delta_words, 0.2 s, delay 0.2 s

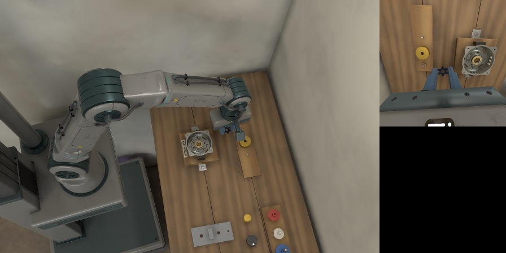R 122 1111 485, 0 100 0, -96 0 -30, 24. Camera 2053, 0 91 40, 100 -1 0

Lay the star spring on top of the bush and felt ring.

R left 77 down 1 near 30 tipaway 0 close 4
